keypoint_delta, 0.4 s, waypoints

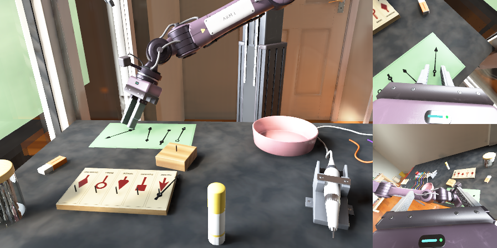R -156 -20 878, 49 40 -78, -85 42 -33, 110. L -171 311 733, -43 84 -33, -60 0 80, 28. Camera 341, -2 40 91, 100 4 0

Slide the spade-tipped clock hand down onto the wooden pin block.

R500500500500500500500500499 L499503499505499492494499507
